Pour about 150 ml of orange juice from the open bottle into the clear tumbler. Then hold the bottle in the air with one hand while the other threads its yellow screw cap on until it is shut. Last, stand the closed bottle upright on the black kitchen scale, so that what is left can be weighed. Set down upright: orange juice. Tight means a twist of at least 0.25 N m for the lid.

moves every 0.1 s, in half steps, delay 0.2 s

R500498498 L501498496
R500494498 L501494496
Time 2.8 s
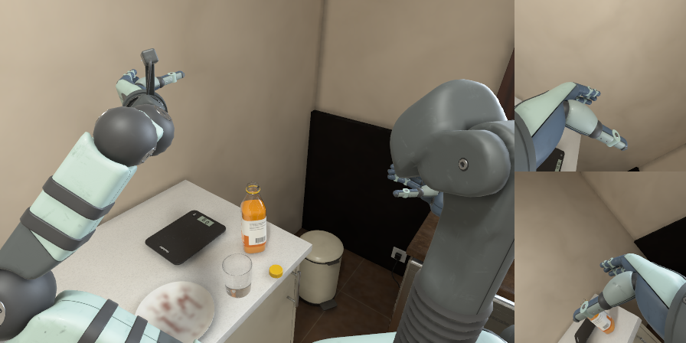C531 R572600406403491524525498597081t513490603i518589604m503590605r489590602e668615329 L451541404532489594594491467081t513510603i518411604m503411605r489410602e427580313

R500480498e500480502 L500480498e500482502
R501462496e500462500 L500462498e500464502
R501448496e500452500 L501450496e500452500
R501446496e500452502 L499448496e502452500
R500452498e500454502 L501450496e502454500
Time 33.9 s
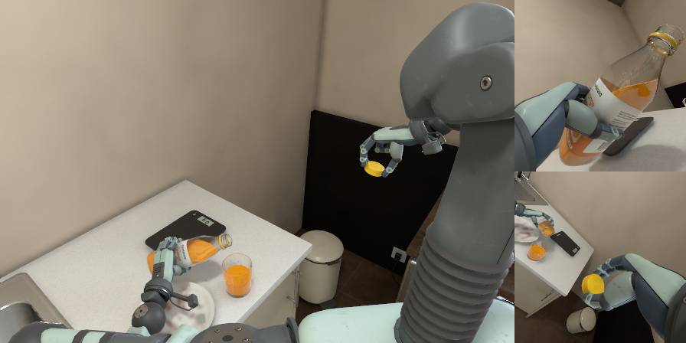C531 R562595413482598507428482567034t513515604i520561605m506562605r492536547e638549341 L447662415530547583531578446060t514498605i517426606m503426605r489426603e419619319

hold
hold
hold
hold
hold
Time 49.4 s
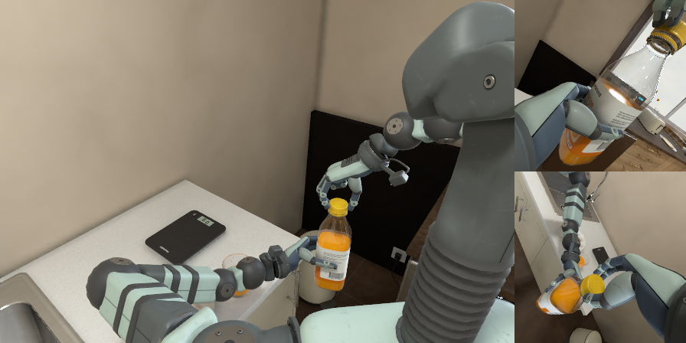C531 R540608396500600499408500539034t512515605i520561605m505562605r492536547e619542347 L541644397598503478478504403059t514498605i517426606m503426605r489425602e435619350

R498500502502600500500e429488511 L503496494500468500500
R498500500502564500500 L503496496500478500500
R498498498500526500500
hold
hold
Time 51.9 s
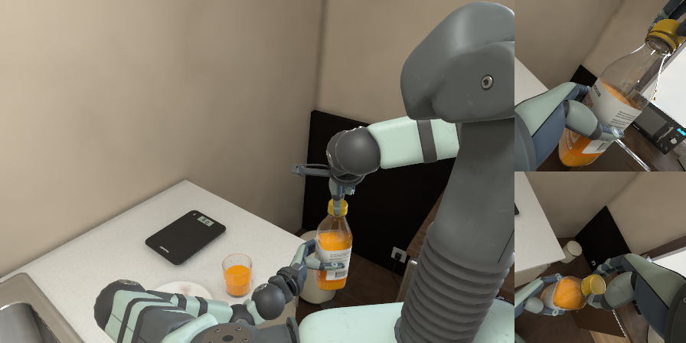C531 R539608397500600501535499594033t509516604i520560605m506562605r492536546e584536343 L541644398598502519519504402061t514498605i516425605m502425605r488425602e437629348

R505498497500512500500t512531489m499483494 L503496496500496500500
R503500496498512500500 L503496496500496500500
R503500496498512500500
R502498498500512502500 L502496498502496500500i501516499m501511499
R503498496500498500500t513531489 L503496496500498500500
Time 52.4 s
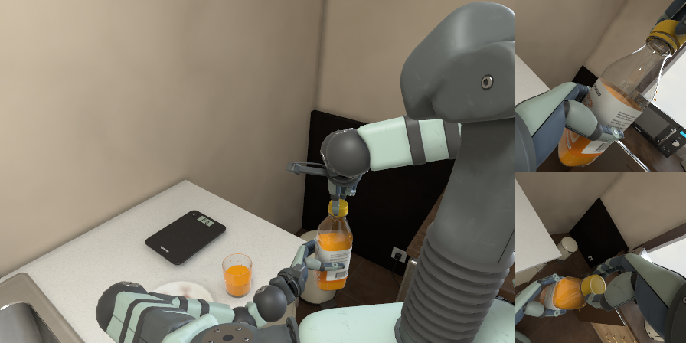C531 R540608397500600501543499590033t509516604i520560605m506562605r492536546e581537342 L541644397598502521521504402061t514499605i516426605m502426605r488425602e438630348

hold
Rt514532489
hold
hold
Rt507517496i498492498m499491497
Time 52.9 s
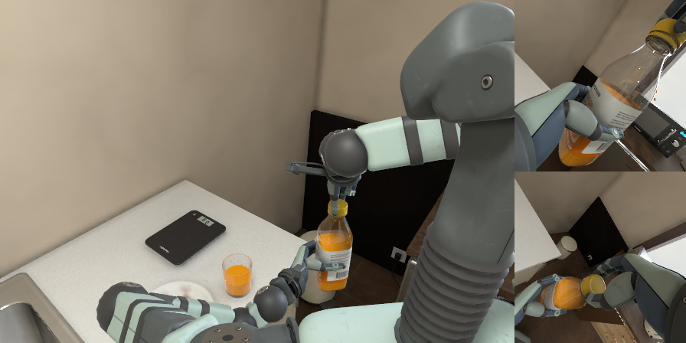C531 R540608397501600500543499590033t511516604i520560605m506562605r492536546e580537342 L541644397598502521521503402061t514499605i517426605m503425605r489425602e438631348

Rt499500500i500500501m500500501
Rt499500500i500501500m500501500
R505500497500500500500t500499500i500501500
Ri500501500m500501500
Rt501500500i500502500m500501500
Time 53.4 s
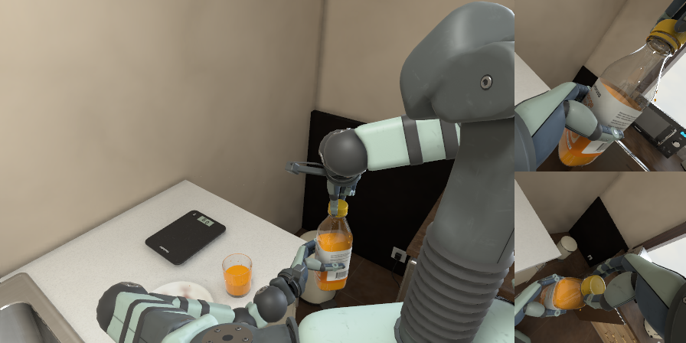C531 R539608397501600500544499590036t510514605i520561606m506563606r492536546e580537342 L541644397598502522522503402061t514499605i517426605m503425605r489425602e438631348

Rt501496500i500505500m500505500
Rt501493500i500508500m500508500r500499504
Rt502491500i500510500m499510500
Rt501491500i500510500m499511500r500499504
R503498496t501494500m499507500r500499504
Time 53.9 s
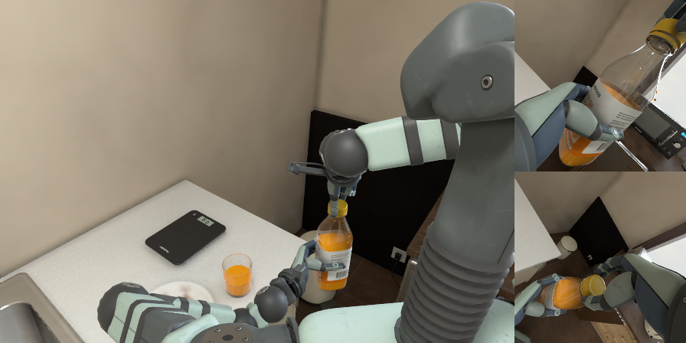C531 R540608397501600500543499590045t511510605i520566606m506568605r492536547e580537342 L541644397597502522522503403061t514499605i517426605m503425605r489425602e438631348

Rt500497500m500502500r500499504
R503494496r500499504 Lt504467496
R503486496
R507476497502498500500t500501500
R512470500502496500500
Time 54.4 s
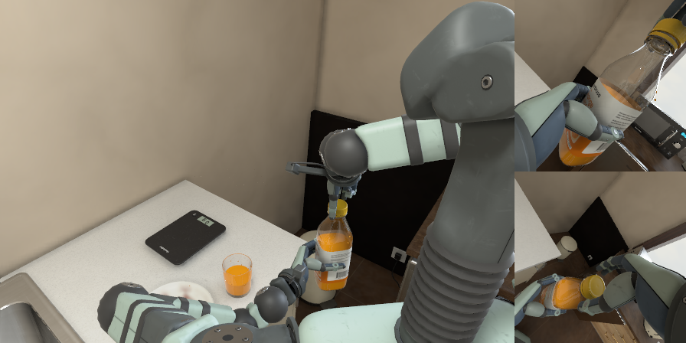C531 R540608397501600500543499590063t512501605i520576606m506577606r492534554e580537342 L541644397597502522522503403061t514499605i517426605m503425605r489425602e438631348

R524468502504490499500
R537470507508482499500
R551478511511474498500
R562488516513468498500
R568496519513466496500
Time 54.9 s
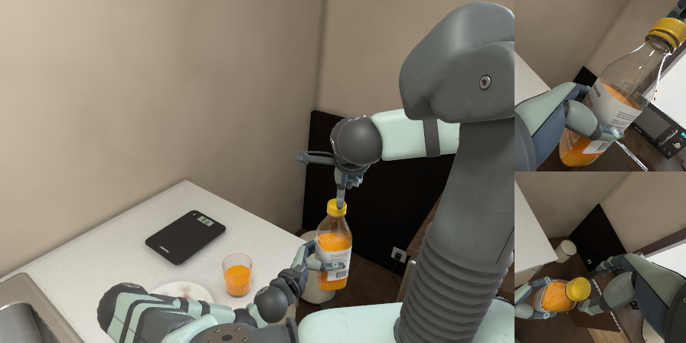C531 R543601398501600504536496593062t512502605i520576606m506577606r492534555e587534339 L541644397597502522522503403061t515499605i517425605m503425605r489425602e438631348

R568498519515464497500e607516516
R566498516515464497500e616530523 L496492499
R568498517515464497500e623546527 L486486508502498502500
R568498519515464497500e623556519 L473474515502494502500
R568498519515464497500e623572515 L459464525502490502500
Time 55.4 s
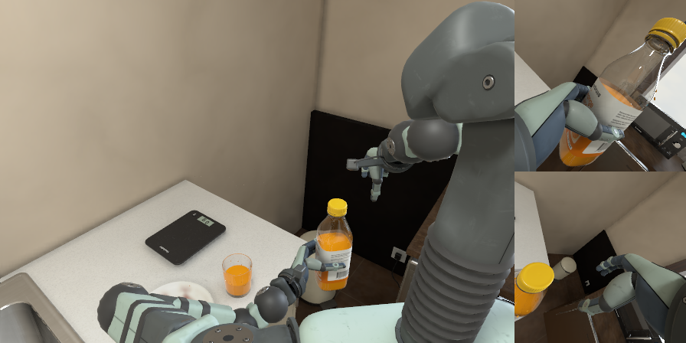C531 R560600404501599516506484599062t512502605i520576606m506577606r492534555e613536340 L541644397597502522522503403061t515499605i517425605m503425605r489425602e438631348

R564498516513466496500e612580509 L441460534502484502500
R556496514513470498500e597580502 L427464543500480502500
R545496510511476498500e571568499 L415474551500478502500t502467496
R530498505509484498500e546552502 L410484557500476502500
R516498503504492499500 L408492560500476500500
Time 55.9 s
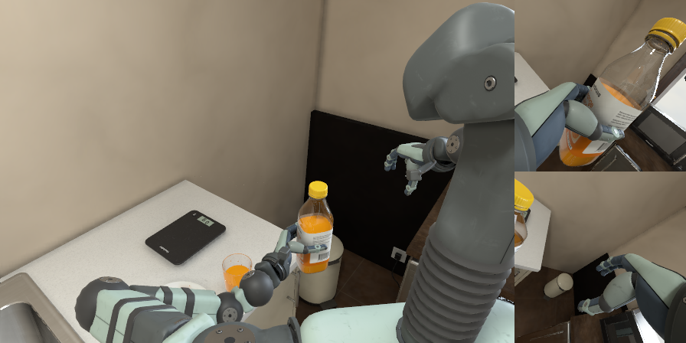C531 R577600410497596527475473593062t512502605i520576606m506577606r492534555e643554343 L529636406594504533533504406061t515499605i517425605m503425605r489425602e431622343

L408496560500476500500
L405498562502476500500
L406496558502476500500
L407496554500476500500
L407496554500478500500
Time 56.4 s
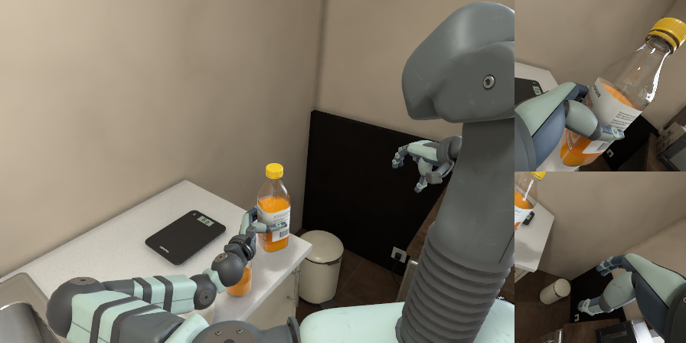C531 R581599411495595531468470590062t512502605i520576606m506577606r492534555e650562342 L504635423585505552552505415061t514499605i517425605m503425605r489425602e425616337

L405496554500480502500
L403496551500480502500
L403496549500480500500e498498498
L402496545500480500500e500504500
L403496543500480500500
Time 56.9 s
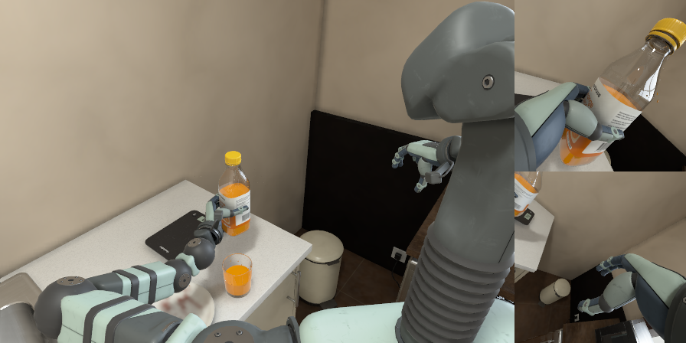C531 R581599411495595531468470590062t512502605i520576606m506577606r492534555e650562342 L479635438574505567567505426061t514499605i517425605m503425605r489425602e424613335

L403496541500482500500
L408506538500482500500
R503500496500498500500 L414522535500484500500
L427542533500486500500
R503500496500500500500 L435558531500486502500
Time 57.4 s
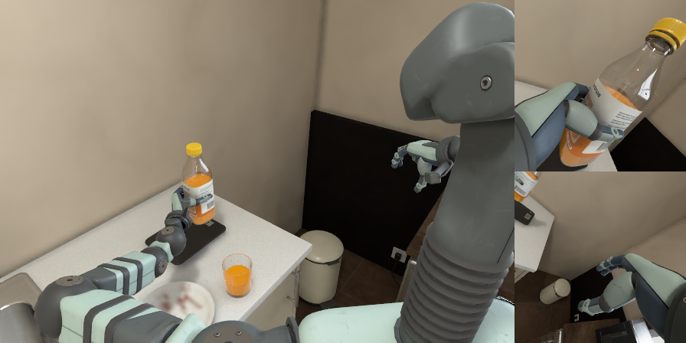C531 R581599411495595531468470590062t512502605i520576606m506577606r492534555e650562342 L453636451562505579578505438061t514499605i517425605m503425605r489425602e424613335

L449568525500488502500
L465568516500490500500
L480558509
L491544502500496500500
L496528499
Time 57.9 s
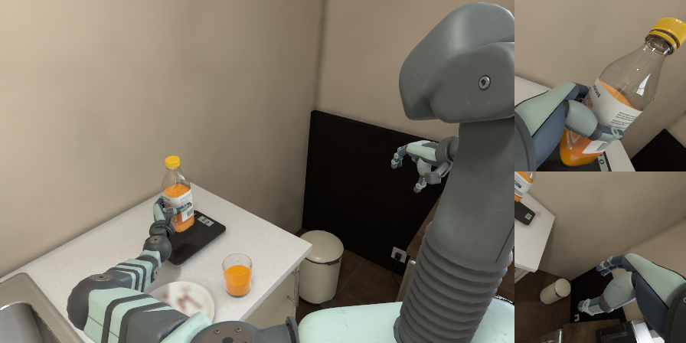C531 R581600411496595530468470590062t512502605i520576606m506577606r492534555e650562342 L436652459553505585585505447061t514499605i517425605m503425605r489425602e431622344

L500516498
L503504496
L503498496
R503498496
hold
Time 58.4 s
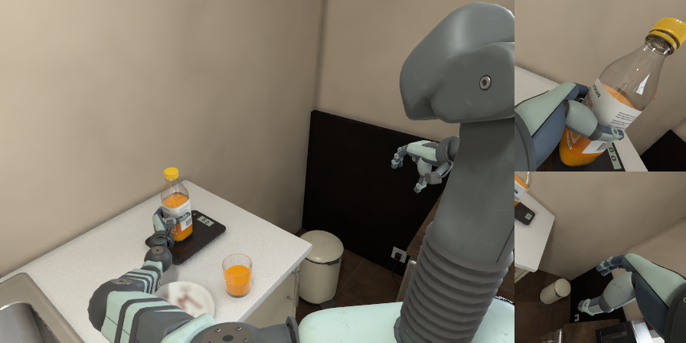C531 R581600411496595530468470590062t512502605i520576606m506577606r492534555e650562342 L435660460552505586585505448061t514499605i517425605m503425605r489425602e435628347

hold
hold
hold
L503492496
hold
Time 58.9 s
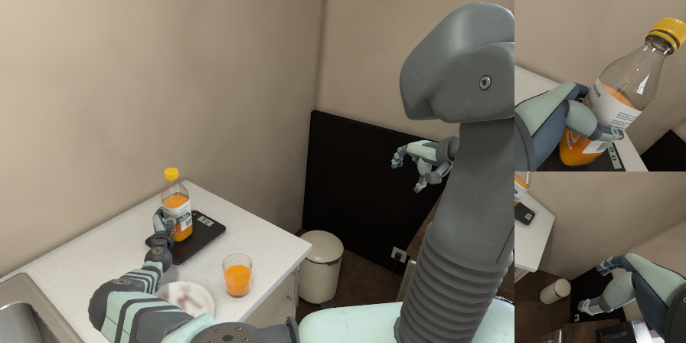C531 R581599411495595530468470590062t512502605i520576606m506577606r492534555e650562342 L435660460551505586585505448061t514499605i517425605m503425605r489425602e435628347

hold
hold
L501496496
L501502496
L503506496
